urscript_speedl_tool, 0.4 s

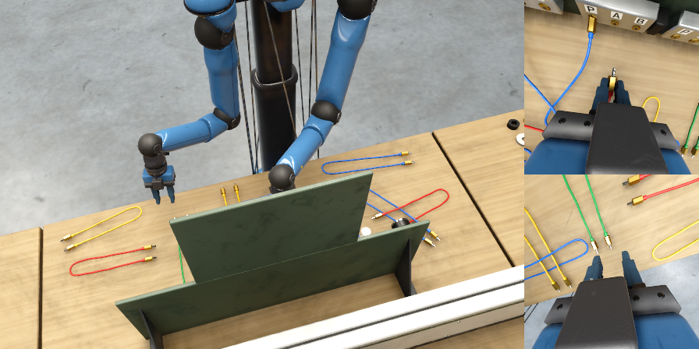R -401 1340 848, 2 96 -26, -100 0 -7, 37. L 13 1358 707, 9 92 -39, -97 0 -24, 15. Base. Camera 1473, -5 82 57, 100 6 0

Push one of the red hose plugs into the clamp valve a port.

speedl(in_tool([0.000, 0.000, 0.000, 0.00, 0.00, 0.00]), a=5) # right
rq_move(153) # right
speedl(in_tool([0.091, -0.002, 0.141, 0.00, 0.00, 0.00]), a=5) # left
rq_move(255) # left
set_base([0.000, 0.000, 0.000])
